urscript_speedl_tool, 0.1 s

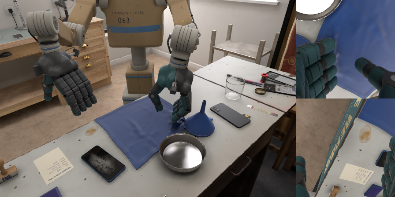R -330 404 629, 0 100 -9, 90 -4 -43, 156, tips 0 -96 181, 43 93 184, 14 93 184, -14 93 184, -43 93 184. L 48 460 622, -18 98 4, -97 -19 17, 36, tips 0 32 180, 43 -30 183, 14 -30 183, -14 -30 183, -43 -30 183. Camera 550, -3 55 83, 100 6 0

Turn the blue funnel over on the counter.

speedl(in_tool([0.000, 0.000, 0.000, 0.00, 0.00, 0.00]), a=5) # right
rq_move(0) # right
set_thumb([0.000, 0.000, 0.000]) # right
set_index([0.000, 0.000, 0.000]) # right
set_middle([0.000, 0.000, 0.000]) # right
set_ring([0.000, 0.000, 0.000]) # right
set_little([0.000, 0.000, 0.000]) # right
speedl(in_tool([0.001, 0.001, -0.011, 0.00, 0.00, 0.00]), a=5) # left
rq_move(195) # left
set_thumb([0.000, 0.000, 0.000]) # left
set_index([0.000, 0.000, 0.000]) # left
set_middle([0.000, 0.000, 0.000]) # left
set_ring([0.000, 0.000, 0.000]) # left
set_little([0.000, 0.000, 0.000]) # left
